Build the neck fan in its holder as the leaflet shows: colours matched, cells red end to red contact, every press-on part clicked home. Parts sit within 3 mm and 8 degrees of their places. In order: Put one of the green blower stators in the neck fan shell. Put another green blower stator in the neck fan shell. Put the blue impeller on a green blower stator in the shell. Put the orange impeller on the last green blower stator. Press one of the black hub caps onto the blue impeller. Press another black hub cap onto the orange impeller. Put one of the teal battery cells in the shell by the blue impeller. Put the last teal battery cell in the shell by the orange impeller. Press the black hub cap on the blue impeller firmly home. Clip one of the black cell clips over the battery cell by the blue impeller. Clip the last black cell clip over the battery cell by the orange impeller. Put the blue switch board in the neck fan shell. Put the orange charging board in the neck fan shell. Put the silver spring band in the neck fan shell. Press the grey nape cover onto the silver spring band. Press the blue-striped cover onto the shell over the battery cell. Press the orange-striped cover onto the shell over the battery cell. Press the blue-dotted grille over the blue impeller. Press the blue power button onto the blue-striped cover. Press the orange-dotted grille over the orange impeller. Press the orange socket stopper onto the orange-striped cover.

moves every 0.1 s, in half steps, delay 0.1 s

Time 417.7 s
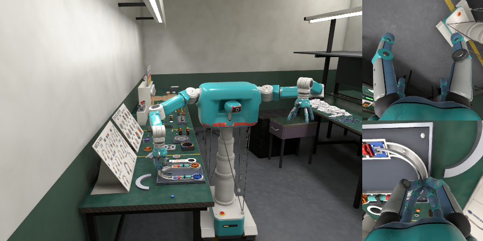C517 R468662563500600500427500568000t500494621i507500623m500507622r494500622e459600636 L679607609501600501400501495126t500573623i573500623m500427623r427500623e724575661

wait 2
R500498504500498500500
R497498506
R497498506
R500498504i471501476r529501475
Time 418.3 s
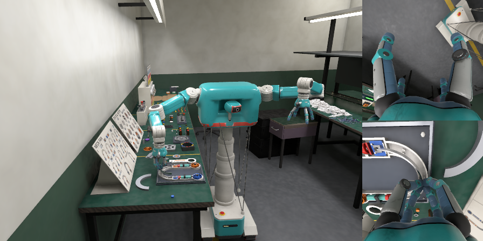C517 R468662564500600500426500568000t500494621i507500623m500507622r494500622e459600636 L679607609501600501400501495126t500573623i573500623m500427623r427500623e724575661

R502504502
R502512502
R500516502
R498514502
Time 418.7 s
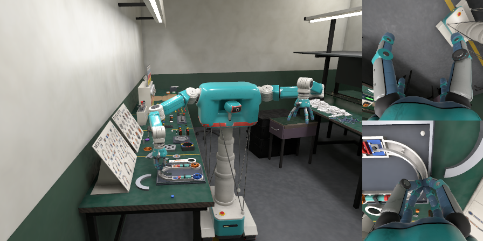C517 R468665564500600500426500568000t500494621i507500623m500507622r494500622e459601636 L679607609501600501400501495126t500573623i573500623m500427623r427500623e724575661

R500514500
R500514500
hold
R500500502
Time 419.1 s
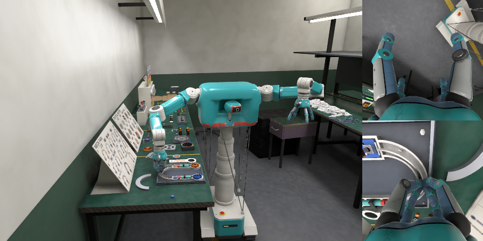C517 R468668564500600500426500568000t500494621i507500623m500507622r494500622e460603636 L679607609501600501400501495126t500573623i573500623m500427623r427500623e724575661

hold
R500500502
Rt500516488i471501476r530501474
hold
hold
R502498502
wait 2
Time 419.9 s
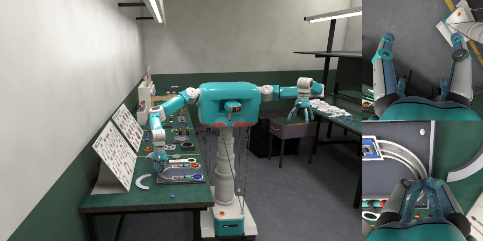C517 R468668564500600500426500568000t500494621i507500623m500507622r494500622e460603636 L679607609501600501400501495126t500573623i573500623m500427623r427500623e724575661

R500496502
Rt500516489i471501476r530501474
R498496502i471501476r530501474
Ri471501476r530501474
R498498500i471501476r530501474
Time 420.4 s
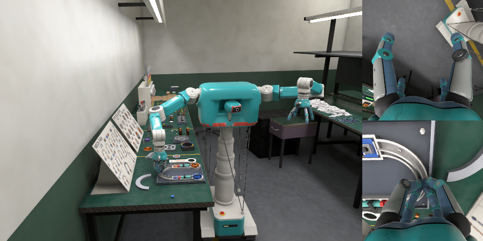C517 R468668564500600500426500568000t500494621i507500623m500507622r494500622e459603636 L679607609501600501400501495126t500573623i573500623m500427623r427500623e724575661

Ri471501476r530501474
R500498498i471501476r530501474
R502498500i471501476r530501474
Ri471501476r530501474
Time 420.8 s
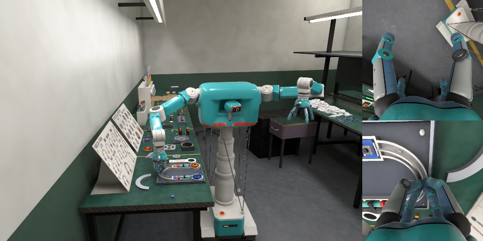C517 R468668564500600500426500567000t500494621i507500623m500507622r494500622e460603636 L679607609501600501400501495126t500573623i573500623m500427623r427500623e724575661

Ri471501476r530501474
R502498504i471501476r530501473
Ri471501476r530501473
R500498502i471502476r530501473
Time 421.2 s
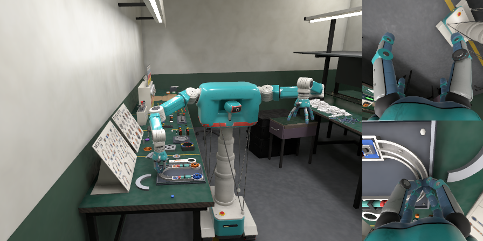C517 R468668564500600500426500568000t500494621i507500623m500507622r494500622e460603636 L679607609501600501400501495126t500573623i573500623m500427623r427500623e724575661

Ri471502476r530501473
Ri471502476r530501473
Ri471502476r530501473
Ri471502476r530501473
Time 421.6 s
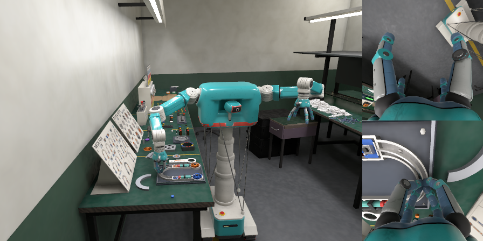C517 R468668564500600500426500568000t500494621i507500623m500507622r494500622e460603636 L679607609501600501400501495126t500573623i573500623m500427623r427500623e724575661

Ri471502476r530501473
Ri471502476r530502473
Rt500515490i472502478m501474480r529501475
Rt500507496i485501491m500486492r516501490
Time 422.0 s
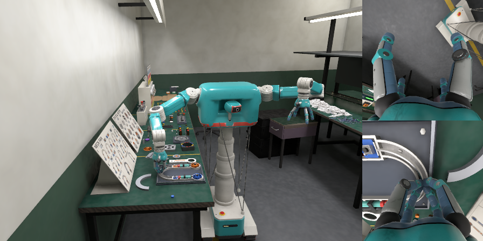C517 R468668564500600500426500568000t500494622i507500623m500507622r494500622e460603636 L679607609501600501400501495126t500573623i573500623m500427623r427500623e724575661

Rt500499500i500500501m500500501r500500501
Rt500498500i502500500m500502500r498500500
Rt500497500i503500500m500503500r497500500
Rt500497499i504500499m500503499r496500499
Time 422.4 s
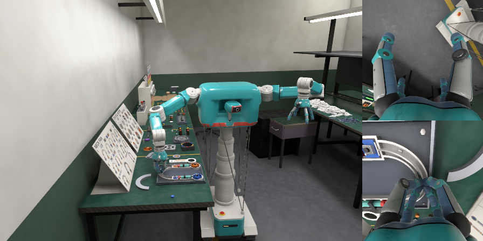C517 R468668564500600500426500568005t500491622i509500623m500510623r492500623e460603636 L679607609501600501400501495126t500573623i573500623m500427623r427500623e724575661

Rt500492500i509500500m500508500r490500500
Rt500490501i511500500m500510500r488500500
Rt500490501i511500501m500511501r487500501
R498500502t500492501i509500501m500509501r490500501
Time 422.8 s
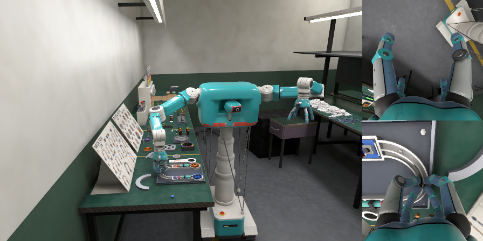C517 R468668564500600500426500568021t500483622i517500622m500517622r483500622e460603636 L679607609501600501400501495126t500573623i573500623m500427623r427500623e724575661

Rt500494501i506500501m500507501r493500501
Rt500502500i497500499m500497499r503500499
Rt500512495i483500492m500483493r517500493
Rt500520490i472500484m500473485r527500485
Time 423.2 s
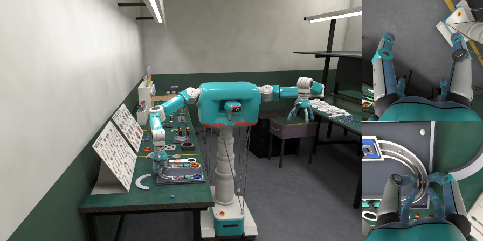C517 R468668564500600500426500568020t500483621i516500621m500516621r484500621e460603636 L679607609501600501400501495126t500573623i573500623m500427623r427500623e724575661

Rt500519490i474500484m500474484r526500484
Rt500511494i485500491m500484490r516500490
Rt500505498i492500496m500487493r513500493
R500494502t500489506i514500508m500512507r488500507
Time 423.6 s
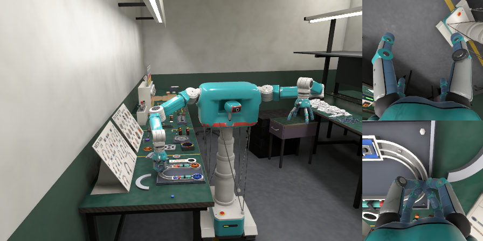C517 R468668564500600500426500568002t500492617i504500616m500508618r492500618e460603636 L679607609501600501400501495126t500573623i573500623m500427623r427500623e724575661

R500492502m500514507r486500507
R500482502m500512505
R500468500m500504502r495500502
R500462500m500500499r500500499
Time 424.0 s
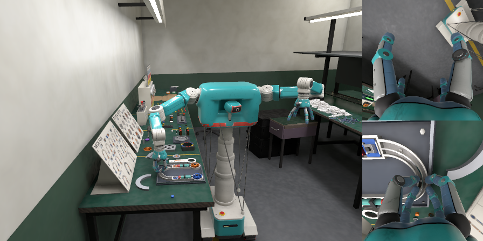C517 R468665564500600500426500568024t500482623i517500623m500520624r480500624e459601636 L679607609501600501400501495126t500573623i573500623m500427623r427500623e724575661

R500466502r502500499
R500474504m500499499
R502482502
R500488500
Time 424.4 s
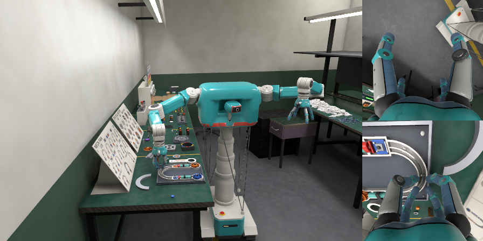C517 R468660564500600500426500568023t500482623i518500623m500518623r482500623e458599637 L679607609501600501400501495126t500573623i573500623m500427623r427500623e724575661

hold
R500496502
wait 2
R500494502t500499500i502500500m500501500r499500500
R500476502t500491500i510500500m500509500r491500500
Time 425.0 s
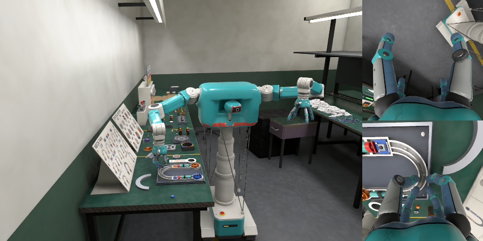C517 R468659564500600500426500568023t500482623i518500623m500518623r482500623e458598636 L679607609501600501400501495126t500573623i573500623m500427623r427500623e724575661

R493456505t500485500i516500500m500515500r485500500
R469456525
R443466547
R426480559
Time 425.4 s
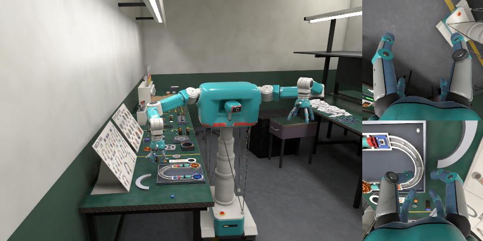C517 R462651569500600500426500568051t500467623i532500623m500532623r468500623e453594642 L679607609501600501400501495126t500573623i573500623m500427623r427500623e724575661

R420490561i501500500 L500496504
R420496563502502500500
R420498563 L500498502
R435498552
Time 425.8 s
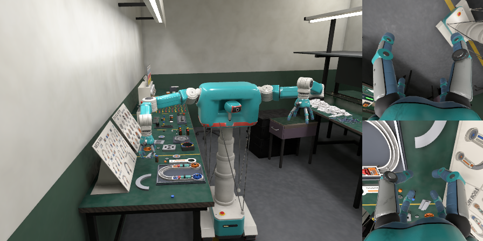C517 R442650584500600500427500568053t500467623i534500623m500533623r467500623e444589655 L679607609501600501400501495126t500573623i573500623m500427623r427500623e724575661

R452496536
R472496521
R485498511
R495498506
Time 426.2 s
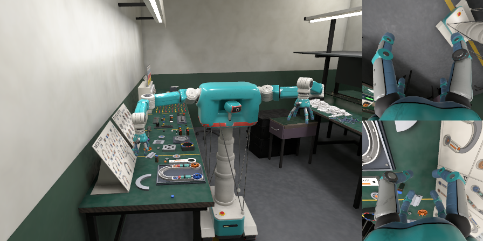C517 R437650588500600500427500568053t500467623i534500623m500533623r467500623e442587660 L679607609501600501400501495126t500573623i573500623m500427623r427500623e724575661

R498498504
hold
hold
hold
B508500501
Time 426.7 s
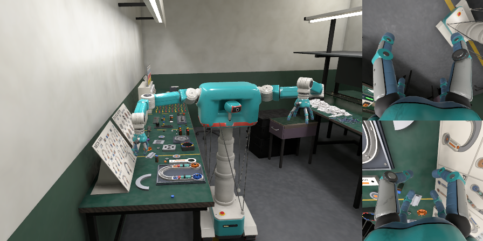C517 R437650588500600500427500568053t500467623i534500623m500533623r467500623e442586660 L679607609501600501400501495126t500573623i573500623m500427623r427500623e724575661

B522500501
B535500501
B546500501
B554500501
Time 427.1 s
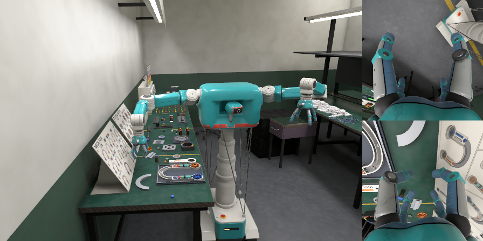C517 R438650574500600500427500568053t500467623i534500623m500533623r467500623e442586646 L680607595501600501400501495126t500573623i573500623m500427623r427500623e725575647

B558500502
B555500502
B549500502
B539500502
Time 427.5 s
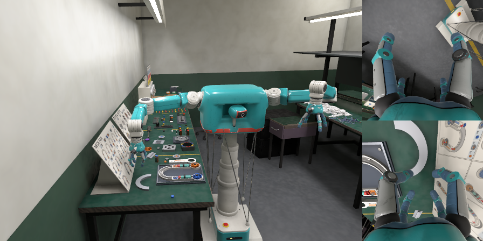C517 R439650551500600501427499568053t500467623i534500623m500533623r467500623e444586623 L681607572501600501400501495126t500573623i573500623m500427623r427500623e726575624

B525500502
hold
hold
hold
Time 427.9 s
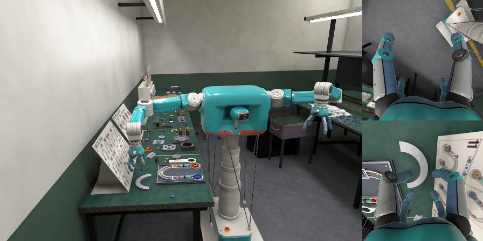C517 R440650544500600500427500568053t500467623i534500623m500533623r467500623e444586616 L682607567501600501400501494126t500573623i573500623m500427623r427500623e727575618

hold
hold
hold
L500496504
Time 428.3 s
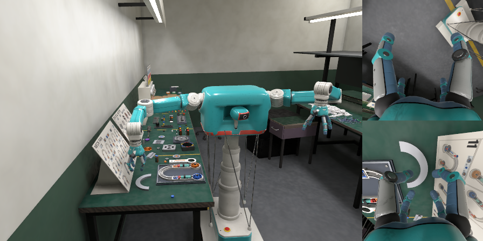C517 R440650544500600500427500568053t500467623i534500623m500533623r467500623e444586616 L682607566501600501400501494126t500573623i573500623m500427623r427500623e727575618

hold
hold
R500508502 B500500500
R499520506
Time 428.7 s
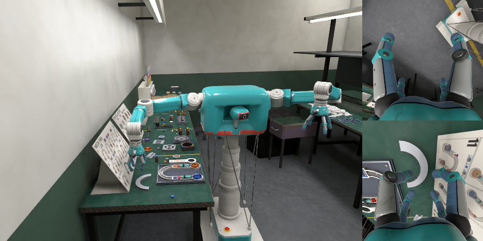C517 R440651544500600500427500568053t500467623i534500623m500533623r467500623e444587616 L682607566501600501400501494126t500573623i573500623m500427623r427500623e727575618

R497534506
R498542504498498500500
R498538504
R500526502
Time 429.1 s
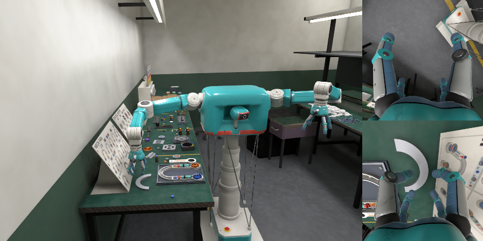C517 R439659545500600500426500567053t500467623i534500623m500533623r467500623e444590616 L682607566501600501400501494126t500573623i573500623m500427623r427500623e727575618

R500516502
R500510500
hold
hold
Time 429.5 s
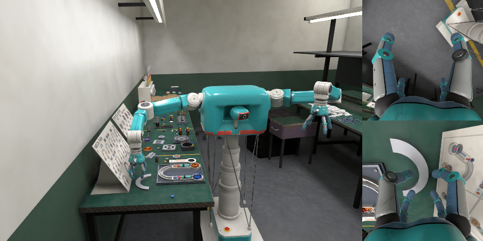C517 R439662545500600500426500567053t500467623i534500623m500533623r467500623e444592616 L682607566501600501400501494126t500573623i573500623m500427623r427500623e727575618

R500498502
hold
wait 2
R500506500
R502516500
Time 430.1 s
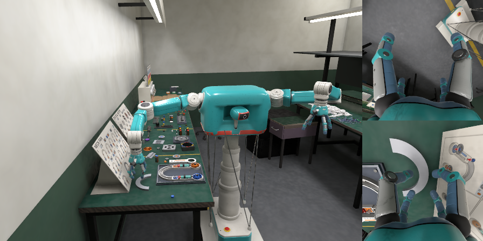C517 R439663545500600500426500567053t500467623i534500623m500533623r467500623e444592616 L682607566501600501400501494126t500573623i573500623m500427623r427500623e727575618

R502526500
R500532500
R500534500
R500528502
